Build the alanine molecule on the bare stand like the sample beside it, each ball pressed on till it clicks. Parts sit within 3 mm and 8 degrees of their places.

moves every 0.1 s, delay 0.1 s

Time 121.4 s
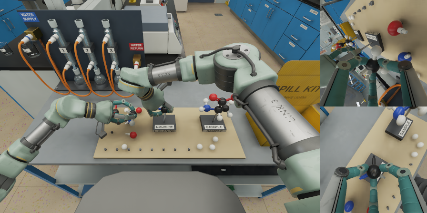C548 R501620353543587526510524403028t500478645i518512645m481511645e540548321 L465623348583549526455587482026t500519643i519488645m483487645e382606272 E500548

R502483496501462501500 L502498498
R503488495501454500500 L507502499499500500500
R504491496500451500500 L513507501
R504494496500450500500t500532480i463475467 L524513502497500499500
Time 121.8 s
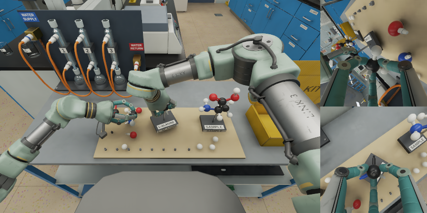C548 R501616353524587544556525421028t500478645i518512645m481511645e553542322 L467624348583549526455587482026t500519643i519488645m483487645e383606273 E500548

R504496497500450500500 L531516504497500498500t499469478i462521470
R504495497501450501500 L535514504497500498500
R504495498501449501500 L533508504
R505495498501449501500 L527501502499499499500
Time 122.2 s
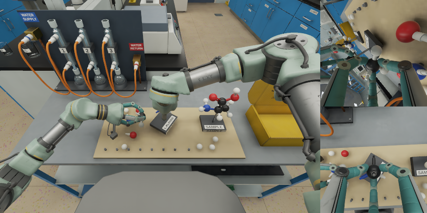C548 R501617353499587550587525458028t500478645i518512645m481511645e565542320 L476629350584548524456588479026t500519643i519489645m483487645e389610275 E500548

R505495498500449501500 L519497501
R504495499500450501500 L510496500
R503495500500450501500
R502495500501453501500
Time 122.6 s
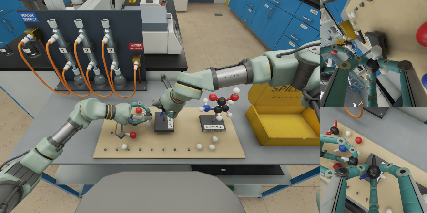C548 R501617353471587540596525514028t500478645i518512645m481511645e582543316 L482629351585547524457588478026t500519643i519489645m483487645e393612278 E500548

R502495501501456501500e513495494
R502494501501460501500e506496497
R501494502501461501500e500501500
R501494501501462501500e497508502
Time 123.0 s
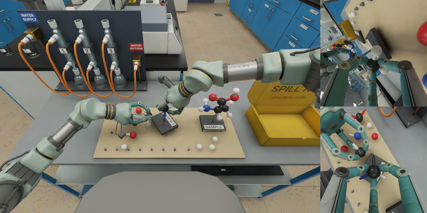C548 R501618353455587521577526558028t500478645i518512645m481511645e588542313 L482629351585547524457588478026t500519643i519489645m483487645e393612278 E500548

R501496501501461501500e495514503
R501497500500461501500e488516506 Lt499469478m536525469
R500502499500467502500
R500506499500475502500i464474467 L501499498
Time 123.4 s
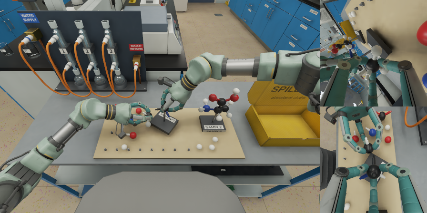C548 R501619354450587500545526586028t500478645i518512645m481511645e587546314 L481630351585547525457588478026t500519643i520489645m483487645e393612278 E500548

R500508498501486501500
R501506498
R501502498
hold
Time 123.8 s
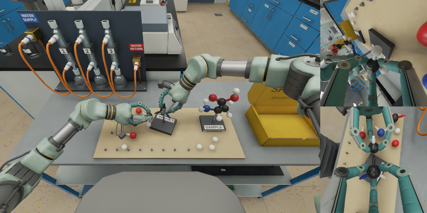C548 R501622354449586492529526592028t500478645i519511645m481511645e584551315 L482630351585547524457588478026t500519643i520489645m483487645e394612278 E500548

hold
hold
hold
hold
L502497499500501500500
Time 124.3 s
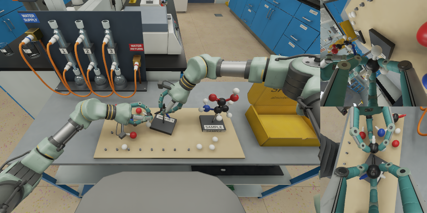C548 R501622354449586492529526592027t500478645i519511645m482511645e583551316 L482630351585547524457588478026t500519643i520489645m483487645e394612278 E500548

L504496499499501500500
R504500499 L506495499498501500500
L507495500
L507495500
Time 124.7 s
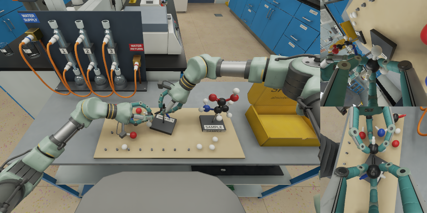C548 R501622354449586492529526592027t500478645i519511645m482511645e583551316 L483629351585548523457587477026t500519643i520489645m483487645e394612279 E500548

L507495500
L507496500
Rm536478469 L508496500t499469478i462521471m536526468
L508496500
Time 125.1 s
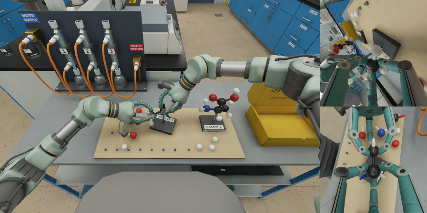C548 R501622354449586492529526592027t500478645i519511645m482511645e584551316 L485628351585548523457587477026t500519643i520489645m483487645e395612281 E500548

L508496500
L508496500
R502495499500500500500 L501498499
L500499498
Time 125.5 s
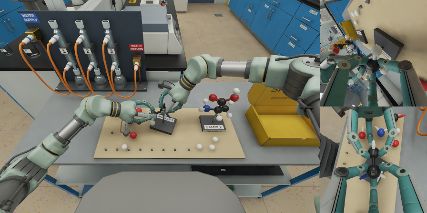C548 R501622354449586492529526592027t500478645i519511645m482511645e584551316 L487627352585548523457587477026t500519643i520489645m483487645e397612282 E500548

hold
hold
hold
hold
R499496498 L503498499
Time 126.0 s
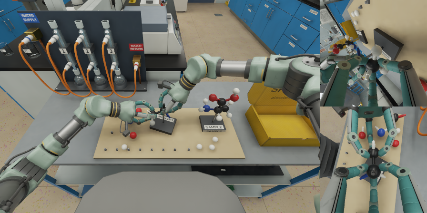C548 R501622354450586492529526592027t500478645i519511645m482511645e583551316 L486627351585548523457587477026t500519643i520489646m483487645e396612281 E500548

R497497497 L505497499
R494498497 L508496499
R492499496 L511495500501500500500
R490500496m537476469 L513494500t499468477i463520472m536525468
R488500496 L514494500
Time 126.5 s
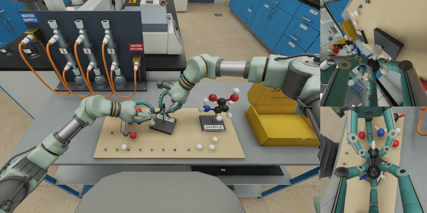C548 R500622354450586492530525592027t500478645i518511645m481511645e583551316 L487627352584548523457587477026t500521644i519490645m483488645e397611282 E500548

Ri462477467m538478467 Lt500469481i461521467m537523468
L512495499501501499500
L512496499
hold
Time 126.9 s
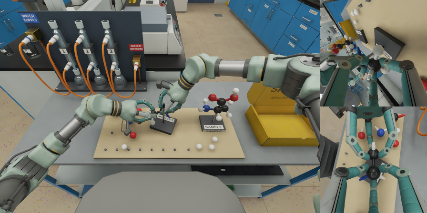C548 R500622354450587493530525592027t500479645i516512644m479512645e582551316 L487627352584549524456587477026t500522644i519492644m483490644e397611283 E500548

R490501495
Ri466477469m541477468
R492500495 L509497498
R495499496 L505498498
R499498497 L501500497
R502497497 L498501496
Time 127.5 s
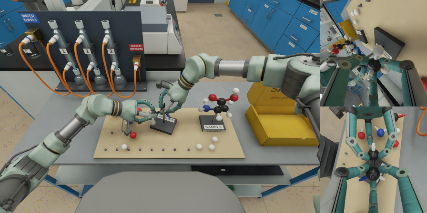C548 R500622354450587493530525592027t500479645i514513644m477512645e582550316 L487627352584549523456587478026t500522644i519492644m483490644e397611283 E500548

R504496497 L496501496
hold
hold
hold
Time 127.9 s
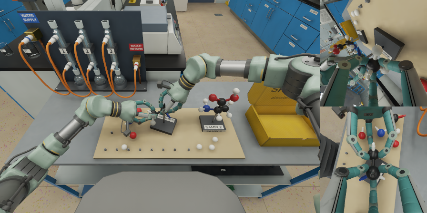C548 R500622354450586492529525592027t500479645i515512644m478512645e583551315 L487627351585548523457587478026t500520643i519490645m483488645e397612281 E500548

L500498498
Lt500470483i461522466m537524467
hold
hold
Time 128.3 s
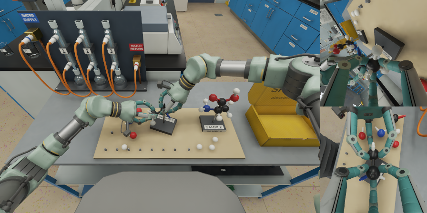C548 R500622354450586492529525592027t500479645i516512644m478512645e583551315 L487627351585548523457587478026t500520644i519490645m483488645e397612281 E500548

L501498498
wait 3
Lt500471483i462521468m536523469
Ri464477468m540477469 Lt500485493i479512488m520513488
Lt500501500i499500500m501500500
Lt500502500i501499500m499499500
Lt500502500i502499500m498499500
